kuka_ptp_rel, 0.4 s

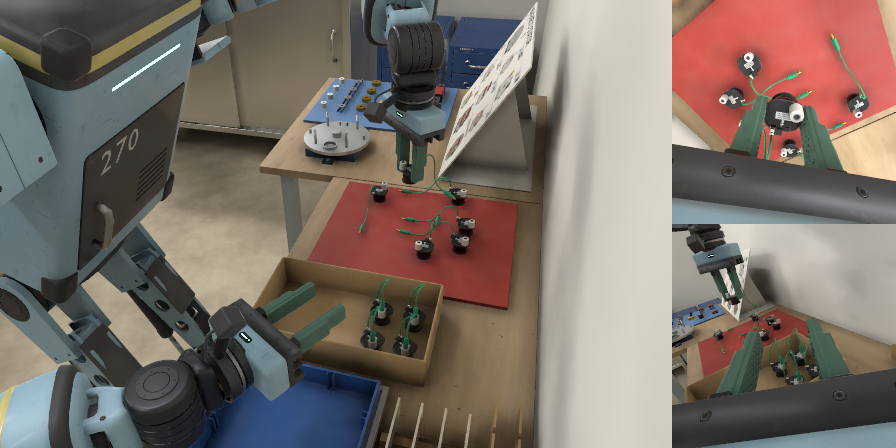R joints 25 56 -20 118 138 -26 95, 460 -191 179, 50 87 0, 87 -50 0, 43. L joints 132 35 -117 102 103 -71 -73, 495 176 159, 0 0 -100, -71 70 0, 32. Torso joints 441. Base. Camera 644 -654 667, -26 76 -60, 95 30 -4

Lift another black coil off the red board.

R: PTP_REL {A1 -0.06, A2 -0.09, A3 -0.04, A4 -0.11, A5 -0.02, A6 -0.06, A7 -0.08}
L: PTP_REL {A1 1.41, A2 -10.47, A3 0.23, A4 -4.99, A5 4.89, A6 1.08, A7 39.35}
L: GRIP(0.9)
